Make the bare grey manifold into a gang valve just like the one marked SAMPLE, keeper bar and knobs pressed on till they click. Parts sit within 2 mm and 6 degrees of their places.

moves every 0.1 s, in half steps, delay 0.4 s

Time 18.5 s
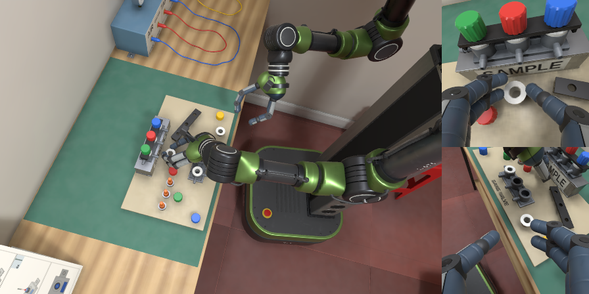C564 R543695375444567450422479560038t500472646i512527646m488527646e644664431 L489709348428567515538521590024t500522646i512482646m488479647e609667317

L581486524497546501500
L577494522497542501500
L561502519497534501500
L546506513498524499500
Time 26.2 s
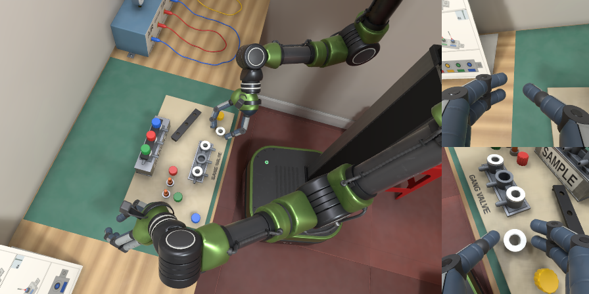C564 R526710369445567449421479558038t500472646i512527646m488527646e627667428 L464680288427568506527521594020t500518645i512481646m488481646e579658301

Rt500505500i500497501m500497501
Ri500491501m500491501
Rt500506499i500494500m500494500
Rt500506500i500494500m500494500
Rt500501500i500499500m500499500
Rt500502499i500498499m500497499
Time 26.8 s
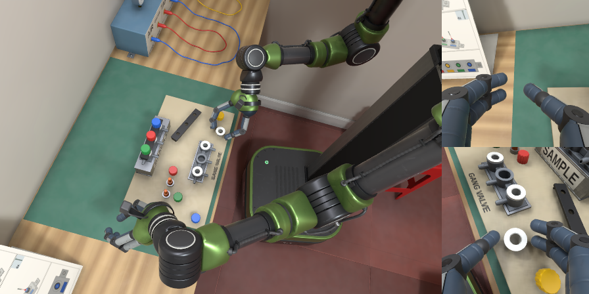C564 R526711369445567449421479558037t500472646i512527646m488527646e627667428 L464680288427568506527521594021t500519645i512481646m488482646e579658301

R502498501t500501499
R502488501t500503499i500497499m500495499
R501474498m500496499
R492454482501498503500
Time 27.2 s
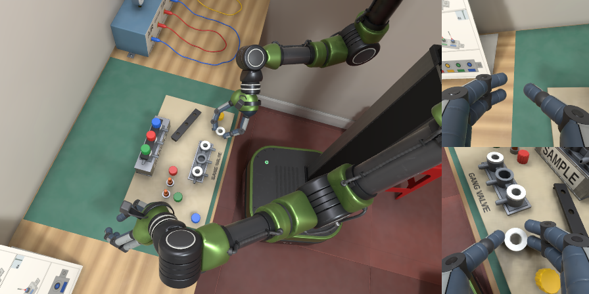C564 R526711369445567449421479558025t500478646i512520647m488521647e627667428 L465680288427568506527521594021t500519645i512481646m488482646e579658301

R478440462
R460444430503498503500
R446458405503496503500
R440478392503496503500
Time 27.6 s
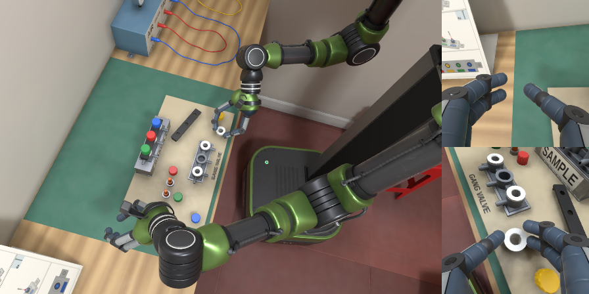C564 R526710369445567449421480558024t500478645i512517646m488520647e627667428 L464680288427568506527521594021t500519645i512481646m488482646e579658301

R441492395
R456504417501496503500
R472510443
R485510471
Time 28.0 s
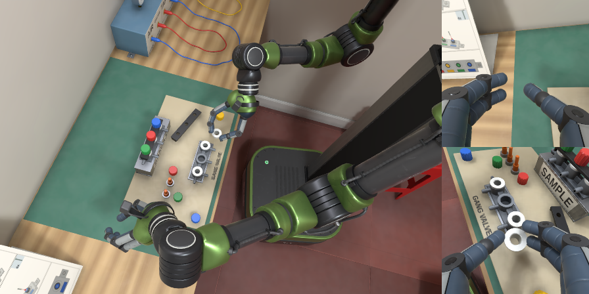C564 R521702361445567450421478557023t500478645i512517646m488520647e620667426 L465680288427568506527521594021t500519645i512481646m488482646e579658301

R494504487 L503496503
hold
hold
hold
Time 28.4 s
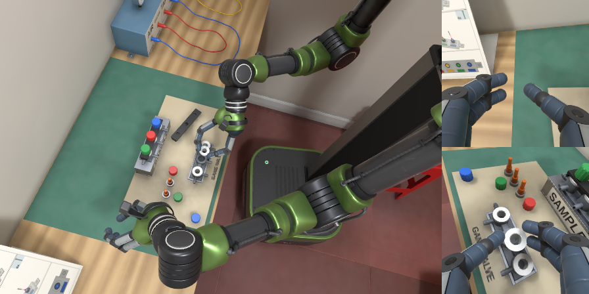C564 R513702346445567450420476555023t500478645i512517646m488520647e608666420 L464680288427568506527521594021t500519645i512481646m488482646e579658301

hold
hold
R501498503
hold
hold
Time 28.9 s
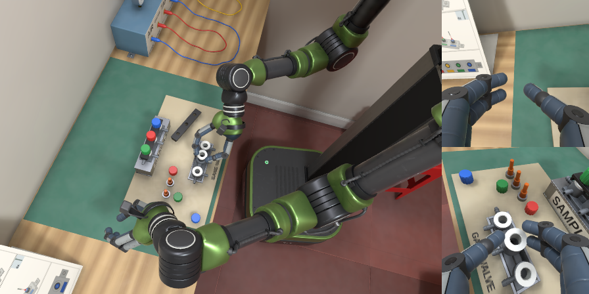C564 R512703344445566449420476555023t500478645i512517646m488520647e607666420 L464680288427568506527521594021t500519645i512481646m488482646e579658301

R501500503
R501502503
R501506503
R501508503
R501510503
R501510503
R501512503
R501512503
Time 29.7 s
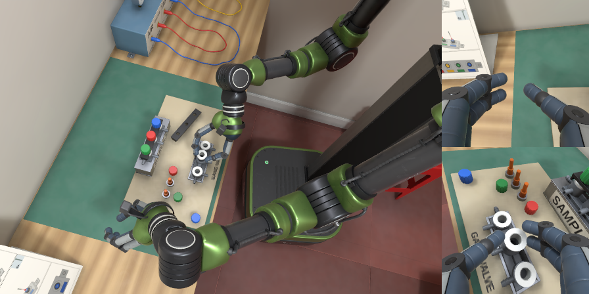C564 R512703345445566449420476555023t500478645i512517646m488520647e607666420 L464680288427568506527521594021t500519645i512481646m488482646e579658301

R501514503
R502514501
R504514501
R502514501
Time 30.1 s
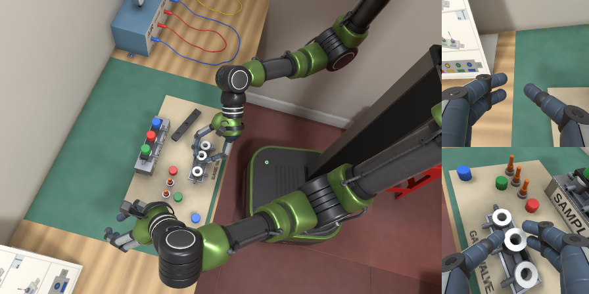C564 R512705345445566449420476555023t500478645i512517646m488520647e607666420 L464680288427568506527521594021t500519645i512481646m488482646e579658301

R501510503
hold
hold
hold
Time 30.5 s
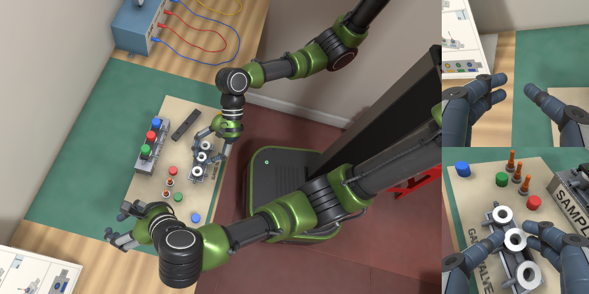C564 R512707345445566449420476555023t500478645i512517646m488520647e607666420 L464680288427568506527521594021t500519645i512481646m488482646e579658301

Rt500502500m500497499
Rt500501500m500499500
Rt500499500i500501500m500501500
Rt500498500i500503500m500502500
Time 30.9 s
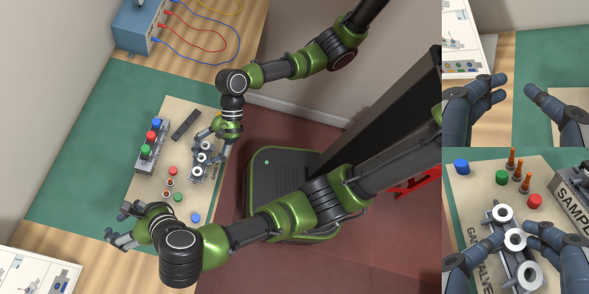C564 R512709345445566449420476555023t500478645i512517646m488520647e607666420 L465680288427568506527521594021t500519645i512481646m488482646e579658301

Rt500497500m500503500
hold
hold
Ri500501500
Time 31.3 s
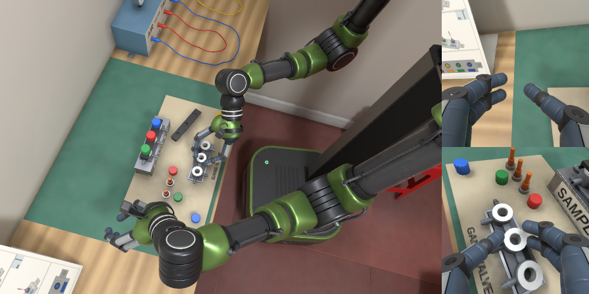C564 R512709345445566449420476555025t500477645i512517646m488521647e607666420 L464680288427568506527521594021t500519645i512481646m488482646e579658301

R504496501t500501500i500503501
R504488501i500504501
R501476498t500501500
R488458485504496506500t500499500
R472444466508490512500t500499500
R451442443514484520500
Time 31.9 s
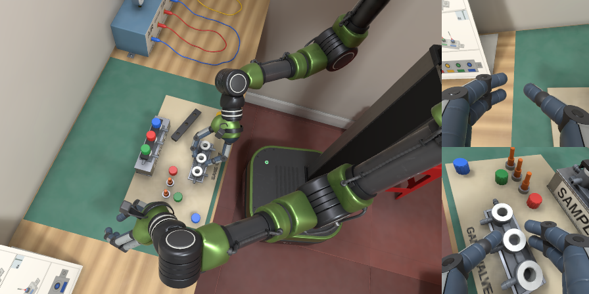C564 R512709345445566449420476555030t500475645i512520646m488524647e607666420 L464680288427568506527521594021t500519645i512481646m488482646e579658301

R434450424519478524500
R426462417520478527500
R427474420519478524500
R443488440515484518500
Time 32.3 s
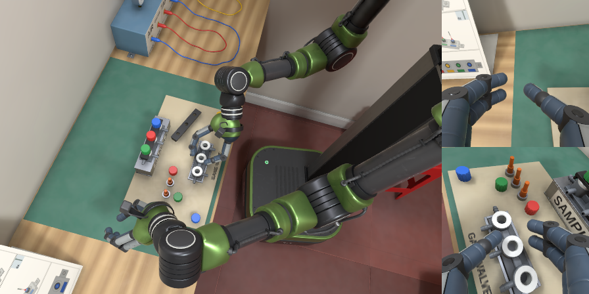C564 R510704343444566449420473553031t500475645i512523647m488524647e605665418 L465680288427568506527521594021t500519645i512481646m488482646e579658301

R459498461508488512500
R477502481
hold
R498498499501500503500
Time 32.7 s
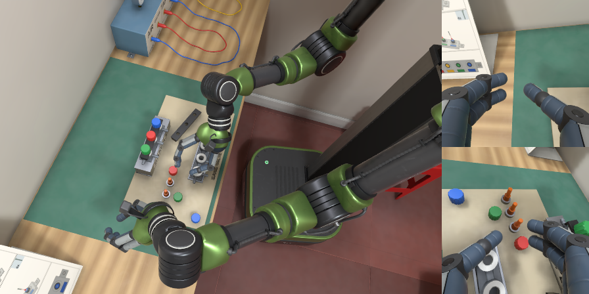C564 R499697331442564449419458540031t500475645i512523647m488524647e592661410 L464680288427568506527521594021t500519645i512481646m488482646e579658301

hold
hold
hold
R493514502t500504500i500496500m500495500
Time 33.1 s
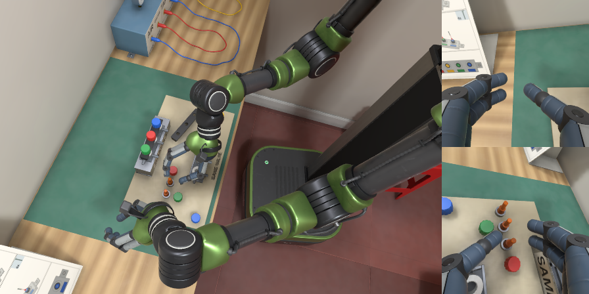C564 R494697326441563449419452534032t500475645i512523647m488524647e586658405 L464680288427568506527521594021t500519645i512481646m488482646e579658301

R486530503t500505500i500495500m500494500
R482544504t500505500
R484548503t500502499i500498499m500498499
R490542503t500503499i500498499m500497499
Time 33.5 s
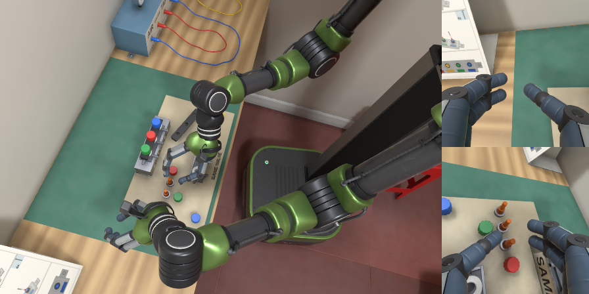C564 R494697326441562449420452534032t500475645i512523647m488524647e587658405 L464680288427568506527521594021t500519645i512481646m488482646e579658301

R497532503t500501500i500499500m500500499
Rm500500501
Rm500501501
hold
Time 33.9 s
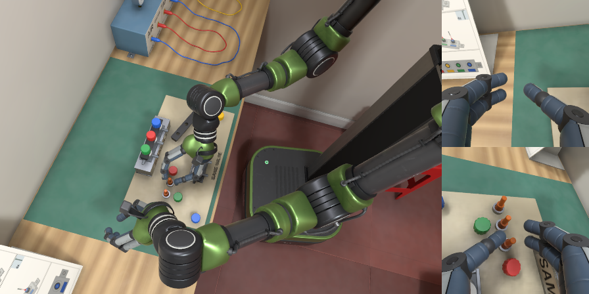C564 R491703326441562449420452534022t500480645i512519646m488518647e584657405 L464680288427568506527521594021t500519645i512481646m488482646e579658301

hold
Rt500503500i500496500m500495499
Rt500504500m500494499
Rt500504500i500495500
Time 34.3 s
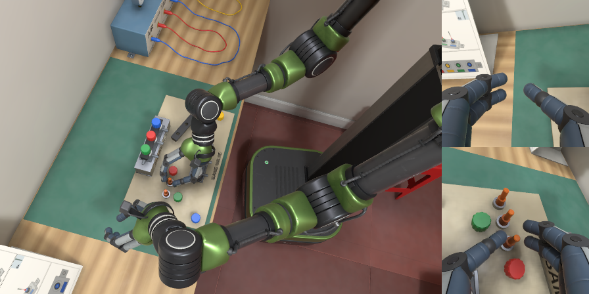C564 R490707326441562449420452534020t500481645i512518646m488518647e584656404 L464680288427568506527521594021t500519645i512481646m488482646e579658301

Rt500504500i500495500m500495500
Rt500504500i500495500m500496500
Rt500504500i500495500m500496500
Rt500504500i500495500m500495500
Rt500504500i500495500
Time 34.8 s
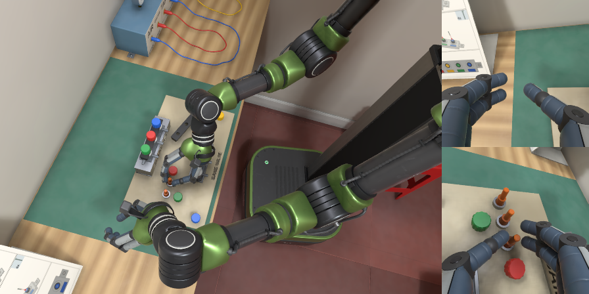C564 R490707326441562449420452534013t500484645i512514646m488513646e584656404 L464680288427568506527521594021t500519645i512481646m488482646e579658301

Rt500501500i500498500m500499500
Rt500501499i500500499m500498499
R502496501
R502486501t500503499i500499500m500496499
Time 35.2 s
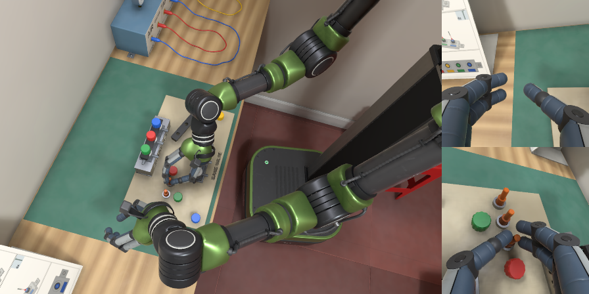C564 R490707326441562449420452534004t500488645i512509647m488510647e584656404 L464680288427568506527521594021t500519645i512481646m488482646e579658301

R507470503
R531454514499498502500
R563446526500496504500
R592452539502494505500
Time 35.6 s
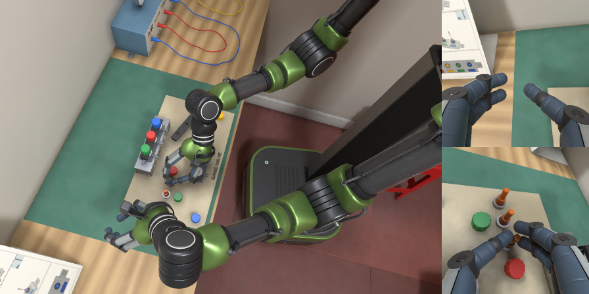C564 R490707326441562449420452534002t500489645i512507646m488509647e584656404 L464680288427568506527521594021t500519645i512481646m488482646e579658301

R605462543504494508500
R592480539504494506500
R569494528502496505500
R539502517
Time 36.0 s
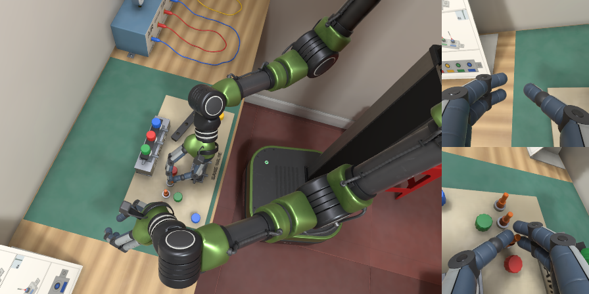C564 R494702327441562449420451534001t500489645i512506646m488509647e587658406 L464680288427568506527521594021t500519645i512481646m488482646e579658301

hold
hold
hold
hold
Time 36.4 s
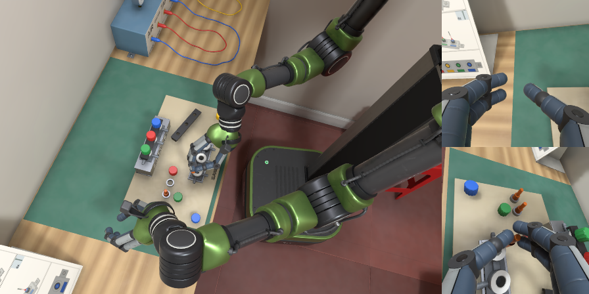C564 R508697333440561448420448530001t500489645i512506646m488509647e600664413 L465680288427568506527521594021t500519645i512481646m488482646e579658301

hold
R501500503501500498500
R501504503501500496500
R499506502
R499508502500500494500
R501508503
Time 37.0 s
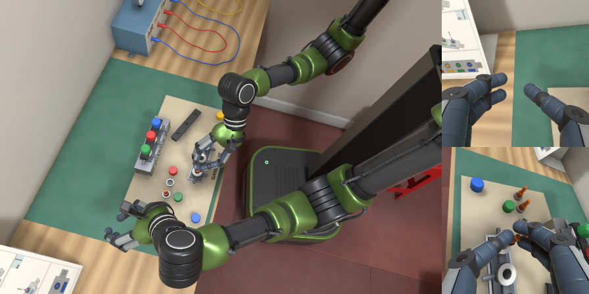C564 R510698334440561448420447530001t500489645i512506646m488509647e602664414 L464680288427568506527521594021t500519645i512481646m488482646e579658301

R501510503
R501512503
R501514503
R501514503
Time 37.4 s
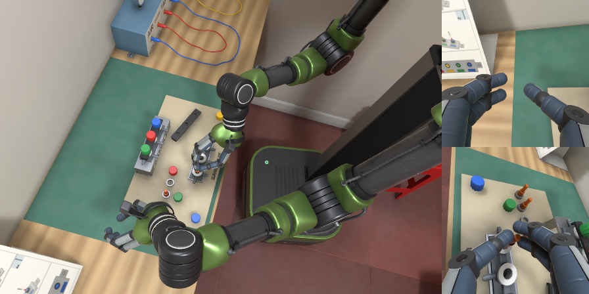C564 R510699334441562448419449530001t500489645i512506646m488509647e601664414 L464680288427568506527521594021t500519645i512481646m488482646e579658301

R503514503
R504514501
R504514501
R502514501
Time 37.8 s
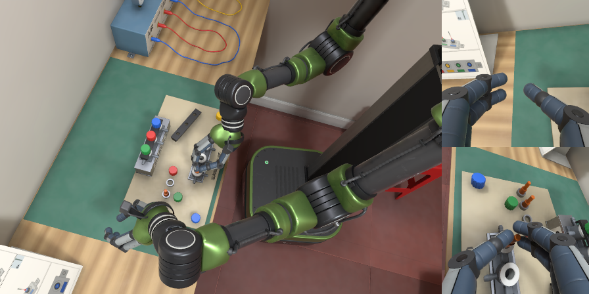C564 R510701334442563448419450530001t500489645i512506646m488509647e601664414 L464680288427568506527521594021t500519645i512481646m488482646e579658301

R501514503
hold
hold
hold
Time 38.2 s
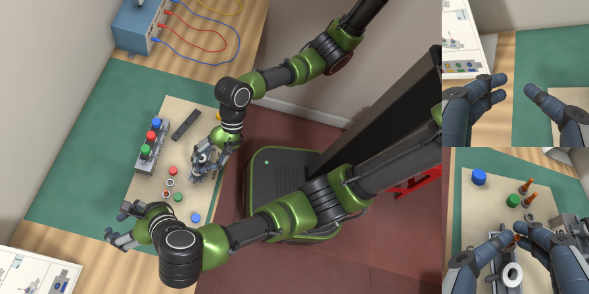C564 R510703334442563448419450530001t500489645i512506646m488509647e601664414 L464680288427568506527521594021t500519645i512481646m488482646e579658301

hold
hold
Rt500501500m500497499
Rm500499500
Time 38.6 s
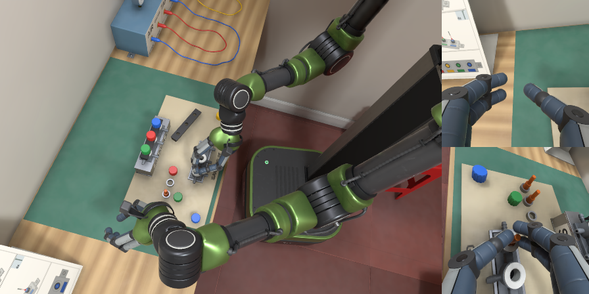C564 R510705334442563448419450530001t500489645i512506646m488509647e601664414 L464680288427568506527521594021t500519645i512481646m488482646e579658301

Rt500499500i500501500m500501500
Rt500498500i500503500m500502500
Rt500496500i500504500m500504500
Rt500495500i500505500m500505500
Rt500495499i500509500m500506499
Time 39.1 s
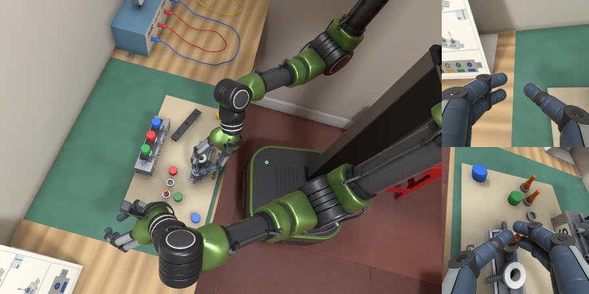C564 R510705334442563448419450530001t500489646i512506646m488509648e601664414 L464680288427568506527521594021t500519645i512481646m488482646e579658301

hold
Rt500499500
hold
R502496501
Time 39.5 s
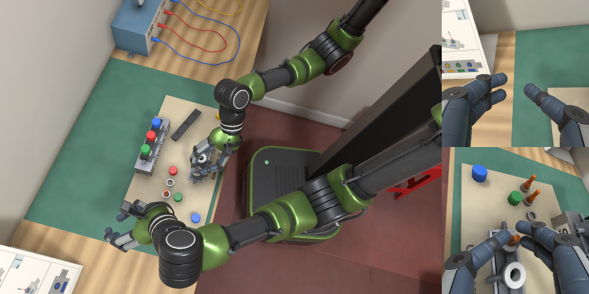C564 R510705334442563448419450530010t500485646i512510646m488513647e601664414 L464680288427568506527521594021t500519645i512481646m488482646e579658301

R502486501
R499472497
R483456477
R466448449497498501500
R443452419496498500500
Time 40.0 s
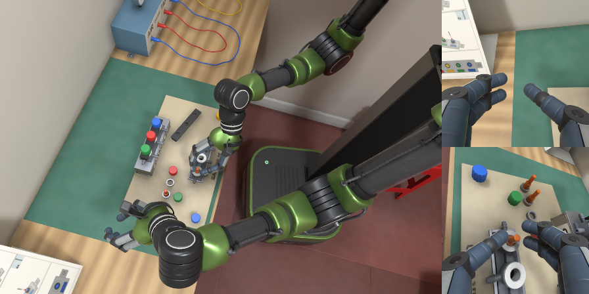C564 R510705334442563448419450530017t500483645i512516646m488517647e601664414 L464680288427568506527521594021t500519645i512481646m488482646e579658301

R426464400496496500500
R420478393496496500500
R422490401496496499500
R439500424496498499500
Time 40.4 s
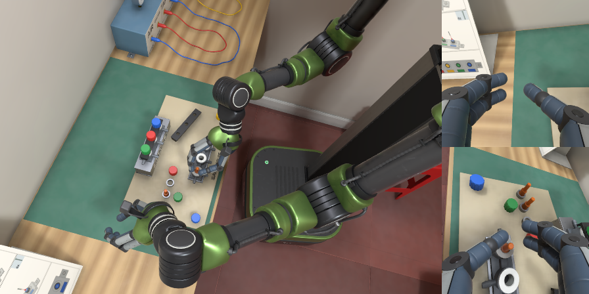C564 R508700331442563448419450530017t500483645i512517646m488517647e598663412 L465680288427568506527521594021t500519645i512481646m488482646e579658301

R455504449
R476506474
hold
hold
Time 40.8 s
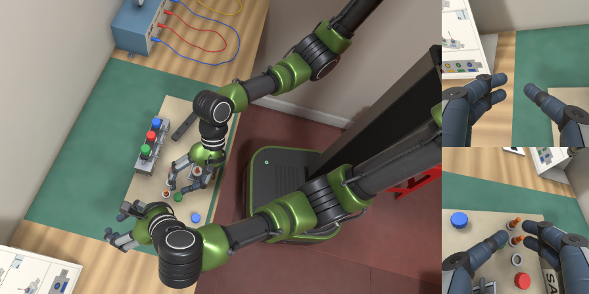C564 R496696315443562446418451529017t500483645i512517646m488517647e584655400 L464680288427568506527521594021t500519645i512481646m488482646e579658301

hold
hold
R493514502t500498500i500501500m500501500
R484530503
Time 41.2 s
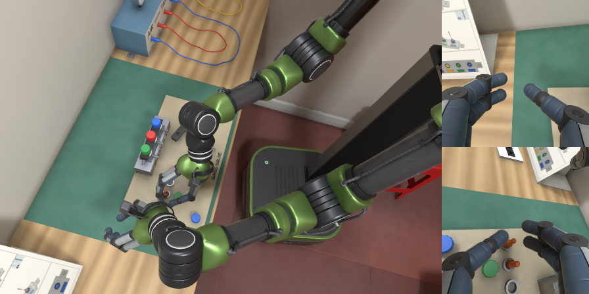C564 R490697309444562445418452530017t500483645i512517646m488517647e577650395 L464680288427568506527521594021t500519645i512481646m488482646e579658301

R480544503
R484548503i500501500
R490540503
R497530501
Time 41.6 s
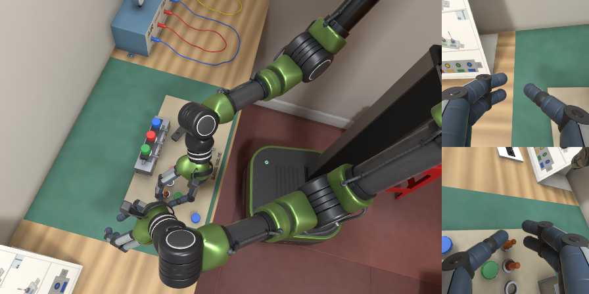C564 R489698308444562445418452529018t500482646i512517646m488517647e577650395 L464680288427568506527521594021t500519645i512481646m488482646e579658301

hold
hold
hold
hold
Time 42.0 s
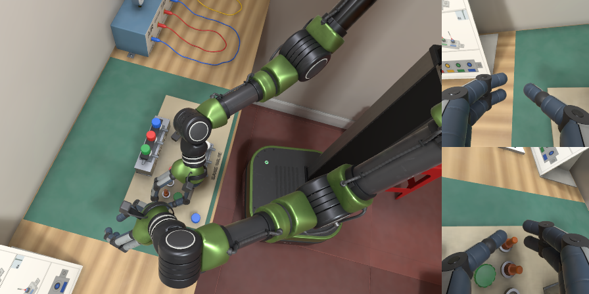C564 R486705308444562445418452530020t500481646i512518646m488518647e573647393 L464680288427568506527521594021t500519645i512481646m488482646e579658301

Rt500504500i500496500m500496500
Rt500505500m500495500
Rt500505500i500496500m500495500
Rt500505500i500495500m500495500
Rt500505500m500495500
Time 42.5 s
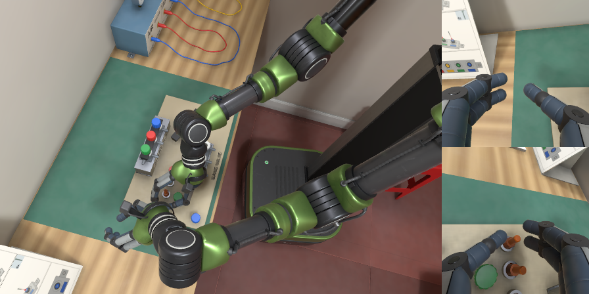C564 R486707308444562445418451530020t500481646i512518646m488518647e573646393 L464680288427568506527521594021t500519645i512481646m488482646e579658301

Rt500505500i500495500m500495500
Rt500505500i500495500m500495500
Rt500500499i500495500m500499500
Rt500500499i500495500
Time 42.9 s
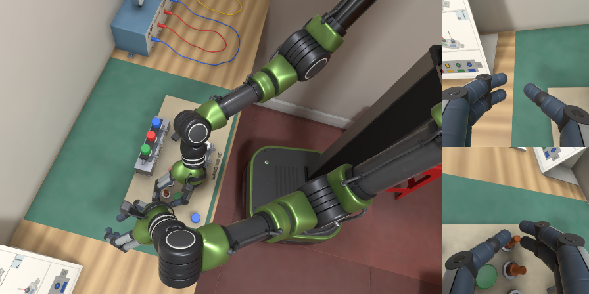C564 R486707308444562445418451530008t500487646i512513646m488512647e573646393 L464680288427568506527521594021t500519645i512481646m488482646e579658301

Rt500504498i500499499m500496498
Rt500505499
R503486503
R503470503
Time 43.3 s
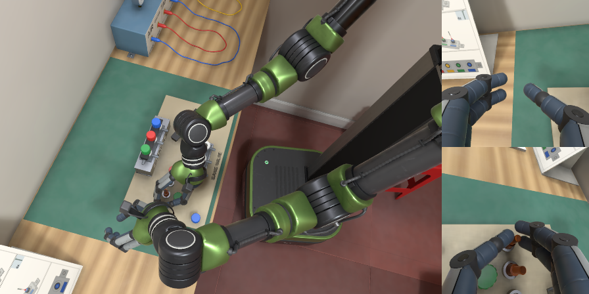C564 R486707308444562445418451530002t500489646i512507647m488510648e573646393 L464680288427568506527521594021t500519645i512481646m488482646e579658301

R506442507499500502500t500503499
R512420515
R533420544
R556432574501500503500
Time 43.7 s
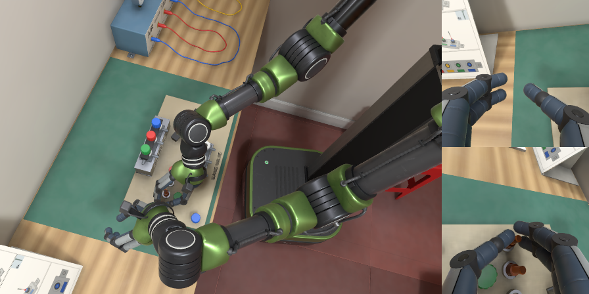C564 R486706308444562445418452529001t500491645i512507646m488510647e573646393 L464680288427568506527521594021t500519645i512481646m488482646e579658301

R576456601
R586472613502500505500
R590488619
R590500619502500505500
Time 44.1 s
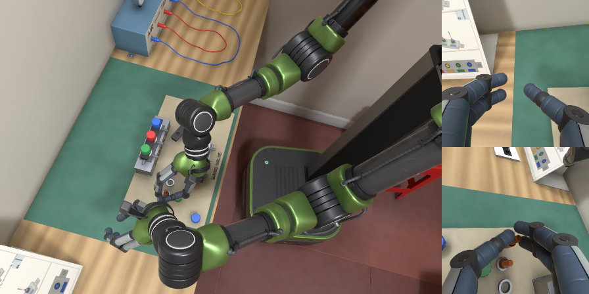C564 R488696312444561445418451530001t500491646i512507646m488510647e576649395 L464680288427568506527521594021t500519645i512481646m488482646e579658301

R582514612
R574528598500500504500
R555536571501500503500
R535536545
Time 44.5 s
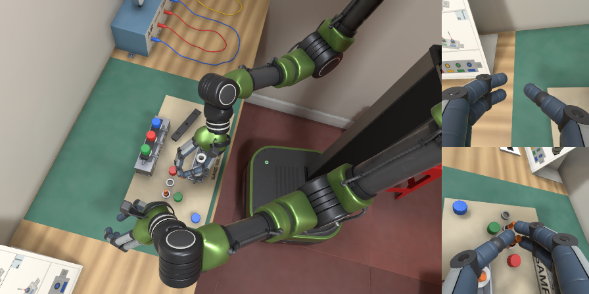C564 R501691328442561445419449529001t500491646i512507646m488510647e590660407 L465680288427568506527521594021t500519645i512481646m488482646e579658301

R517524523
hold
hold
hold
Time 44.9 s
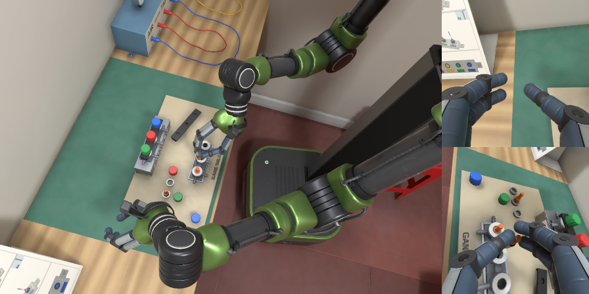C564 R512695343441560446420447529001t500491646i512507646m488510647e605665418 L465680288427568506527521594021t500519645i512481646m488482646e579658301

hold
hold
R502502501
R502504501
